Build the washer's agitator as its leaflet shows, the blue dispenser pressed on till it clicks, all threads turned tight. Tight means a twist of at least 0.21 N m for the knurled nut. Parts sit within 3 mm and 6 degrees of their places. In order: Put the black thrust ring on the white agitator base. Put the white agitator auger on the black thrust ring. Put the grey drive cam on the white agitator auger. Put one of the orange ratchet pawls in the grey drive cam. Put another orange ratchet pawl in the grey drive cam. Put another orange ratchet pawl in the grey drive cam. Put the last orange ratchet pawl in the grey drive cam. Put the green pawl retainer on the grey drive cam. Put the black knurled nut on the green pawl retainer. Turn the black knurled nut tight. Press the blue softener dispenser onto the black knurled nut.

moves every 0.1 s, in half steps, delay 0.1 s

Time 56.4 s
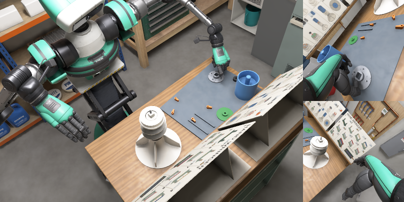C552 R414668367500600500587500450096t515488623i521606624m504606625r487607622l472604602e331675392 L554757497501600501476500597029t516483607i516423607m506456574r490460567l479461560e496683578

hold
hold
L501500502
hold
hold
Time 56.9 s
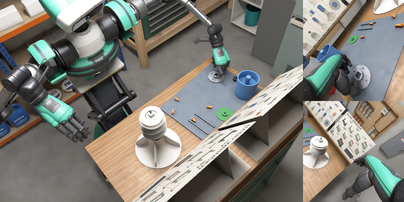C552 R414668367500600500587500450096t515488623i521606624m504606625r487607622l472604602e331675392 L554757497501600501476499597029t516483607i516423607m506456574r490460567l479461560e496683578

hold
L501522502500498500500
L501544502
L501552502498498501500
L501540502t501496499i500503500
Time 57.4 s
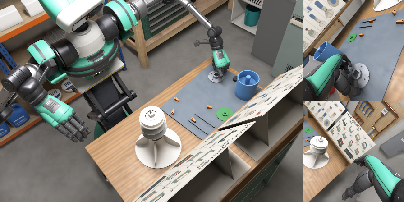C552 R414668367500600500587500450096t515488623i521606624m504606625r487607622l472604602e331675392 L555764498501600501475500597029t516483607i516423607m506456574r490460567l479461560e497685577

L500524500t501494499i500505500
L498510501
Li500505500
Li501505500
Lt500499500i501505500
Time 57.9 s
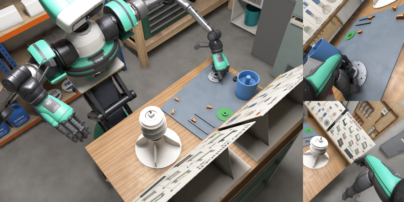C552 R414668367500600500587500450096t515488623i521606624m504606625r487607622l472604602e331675392 L554767498500600500475500597020t517478606i517429608m506456574r490460567l479461560e498685576

Lt499502500i500501500r500500499
Lt500498499i500503498m500500498r500500498l500500498
Lt500493498i501506497m500500497r500500497l501500497
Lt501492498i501507497m500500497r500500497
Lt501491497i501509497m500500497r500500497l501499497
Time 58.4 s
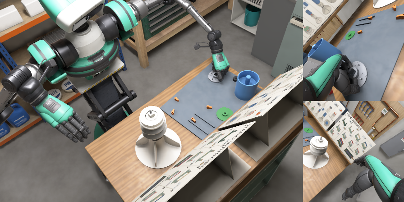C552 R414668367500600500587500450096t515488623i521606624m504606625r487607622l472604602e331675392 L555767498500600500475500597019t517477606i517431607m506456572r490460564l479461557e498685576

Lt501491498m500500497r500500497
Lm500500497r500500497l500500498
Li502510497m500500497r500500497l500500498
Lm500500497l500500498
L499494498m500500497r500499497l500499498
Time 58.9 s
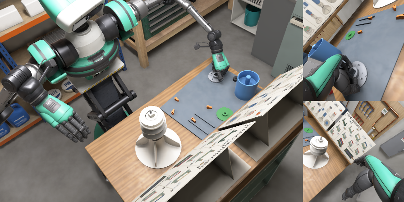C552 R414668367500600500587500450096t515488623i521606624m504606625r487607622l472604602e331675392 L555767498500600500475500597018t517477607i517431608m506456567r490460560l479460554e498685576

L498468497
L493436491t501491497m500500497l500499498
L479418473m500499498r499499498
L463418453500502500500
L449422439
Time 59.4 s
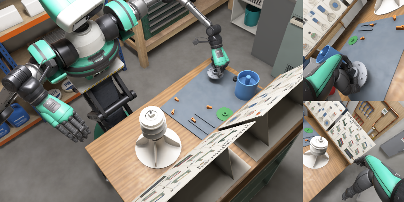C552 R414668367500600500587500450096t515488623i521606624m504606625r487607622l472604602e331675392 L551753493501600500476500597018t517477607i518431608m506455563r490459556l478459551e496682579

L444422432500504500500r500498499l500499499
L442422431
L442422431501504502500
L442422431
L442422431498504501500
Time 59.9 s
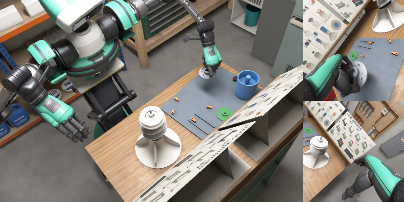C552 R414668367500600500587500450096t515488623i521606624m504606625r487607622l472604602e331675392 L536734476501600501478500598019t517477607i518431608m506455563r490457556l478458550e498683576

L442422431
L442422431
L444422430500502500500
L444422430500504500500e538510429
L444422430
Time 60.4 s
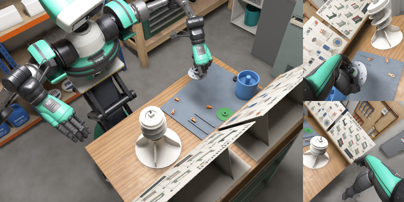C552 R414668367500600500587500450096t515488623i521606624m504606625r487607622l472604602e331675392 L522715459501600500480500598019t517477607i518431608m506455563r490457556l478458550e506687563

L444420430500504500500
L441422429
L441422429
L442422431500502500500
L444422430500504500500
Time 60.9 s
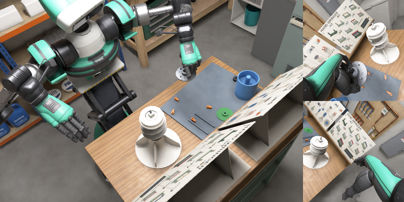C552 R414668367500600500587500450096t515488623i521606624m504606625r487607622l472604602e331675392 L508695441500600500482500598019t517477607i518431608m506455563r490457556l478458550e513685540

L444424430
L443428428500502500500e494460403
L441444429500502500500e488460410
L439462426e482466417
L437490425499502498500
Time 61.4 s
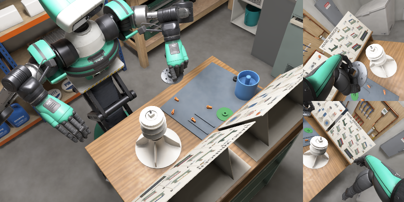C552 R414668367500600500587500450096t515488623i521606624m504606625r487607622l472604602e331675392 L494680423500600501485499599019t517477607i518431608m506455563r490457556l478458550e511677515

L435508421499504498500
L434530420
L434544420498502501500
L437550425498502501500
L446552435
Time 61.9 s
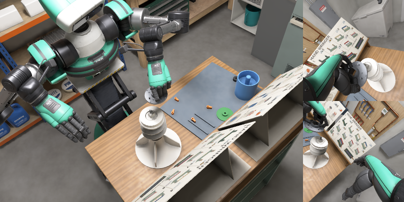C552 R414668367500600500587500450096t515488623i521606624m504606625r487607622l472604602e331675392 L478687403500600501487499599019t517477607i518431608m506455563r490457556l478458550e505677497

L465556459
L486556483e500520497
L499536498
L502516503
hold
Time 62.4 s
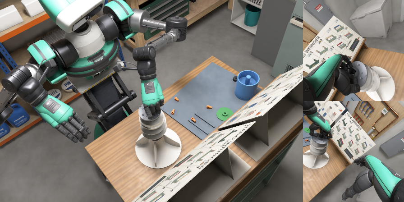C552 R414668367500600500587500450096t515488623i521606624m504606625r487607622l472604602e331675392 L473697398500600500487500599019t517477607i518431608m506455563r490457556l478458550e503680494

hold
hold
hold
hold
L501500502
L503502500499500498500
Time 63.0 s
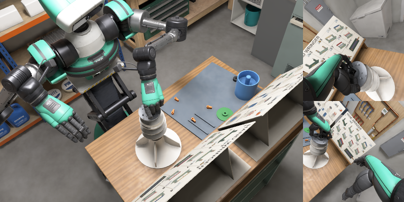C552 R414668367500600500587500450096t515488623i521606624m504606625r487607622l472604602e331675392 L473698398500600500487500599019t517477607i518431608m506455563r490457556l478458550e503680494

L504506499499498498500
L504508499
L502510499
L500510500
L500510500
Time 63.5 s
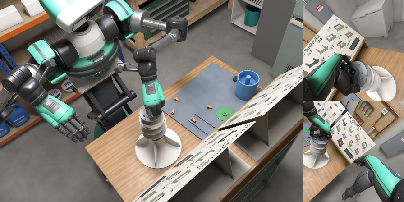C552 R414668367500600500587500450096t515488623i521606624m504606625r487607622l472604602e331675392 L474699398501600499486501599019t517477607i518431608m506455563r490457556l478458550e504681494

L501510502
L500510500
L498510501
L498510501
L500510503
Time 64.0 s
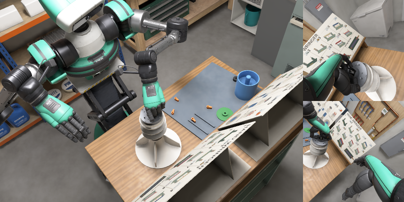C552 R414668367500600500587500450096t515488623i521606624m504606625r487607622l472604602e331675392 L474702398501600499486501599019t517476607i518431608m506455563r490457556l478458550e504683495

L500510500
hold
hold
hold
L500500500t501495498i500505498
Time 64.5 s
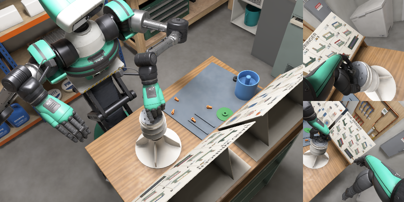C552 R414668367500600500587500450096t515488623i521606624m504606625r487607622l472604602e331675392 L474704398501600499486501599018t517476607i518431608m506455563r490457556l478458550e504684495

L500502500t500500499i500501500
Lt500501500i500499500
Lt499502500i500498500
Lt499503500i500498500
Lt499503500i500497500
Lt499505500i499495500m500501504r500502504l500501503
Lt500503500m500501507
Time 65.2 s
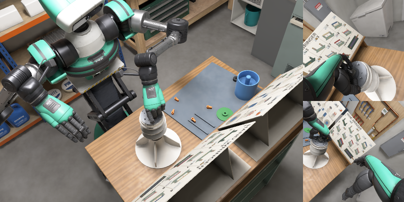C552 R414668367500600500587500450096t515488623i521606624m504606625r487607622l472604602e331675392 L474704397501600499486501599024t516480606i517427608m506455563r490457556l478458551e504684495

Lm500502507r500502507l501502506
L500476503m500500506l501501503
L500434500m500500504l501502503
L501402502r500500502l501501503
L501398504m500500502r500500502
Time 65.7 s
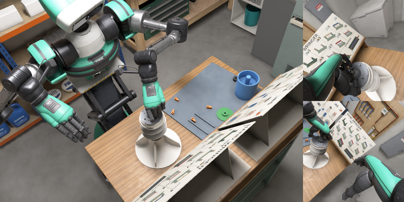C552 R414668367500600500587500450096t515488623i521606624m504606625r487607622l472604602e331675392 L474696397501600499486501599028t517483606i516424608m506457573r490459563l479461557e503679493

L507432522502504499500t500498500i500501499r500500503l500500502
L518480545502510499500t500497500i501504499m500500499r500500501e519496533
L528528564500514500500t500498500i500502500m500499500r500500501e537524563
L535554577500516503500t500498500i500502500m501500500e543540583
L537564583501518502500t500495499i500505499m500500498r500500498l500499498
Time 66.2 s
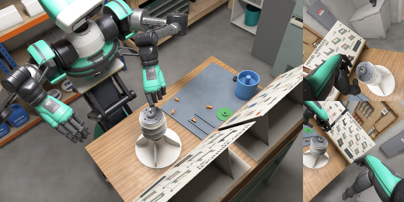C552 R414668367500600500587500450096t515488623i521606624m504606625r487607622l472604602e331675392 L478689407502600499493501600024t517480606i517426607m506456574r490460566l479461559e508680503

L536566584501518502500t500501500i500501500m500500501r500501500l500500501
L532570579501518502500t500497499i500504499m500500499r500500499l500500499
L530574573501518502500t500502501i500498501m500500502r500500501l501500501
L527580566501518502500m500500501
L525586557501516502500r500500501
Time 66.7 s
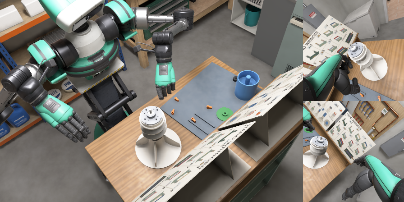C552 R414668367500600500587500450096t515488623i521606624m504606625r487607622l472604602e331675392 L486706426501600499508501600021t516478606i517429607m506456574r490460565l479461559e513691527

L520594548501516502500
L515598539500518500500
L512604531502518499500e493520552
L511606527500518500500
L511608527501516502500
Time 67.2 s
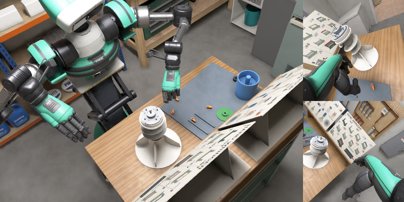C552 R414668367500600500587500450096t515488623i521606624m504606625r487607622l472604602e331675392 L491731437501600500523500597023t516480607i517428608m506456574r490460566l479461559e512697542

L511608527501516502500
L510602525500516500500
L508590519500512500500
L504566512500508500500
L501534504
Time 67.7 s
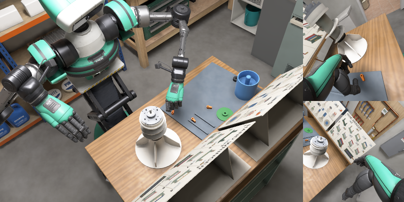C552 R414668367500600500587500450096t515488623i521606624m504606625r487607622l472604602e331675392 L493756442500600501535499594023t516480607i517427608m506456574r490460566l479461559e510703547

L498510501
hold
L501500502
hold
hold
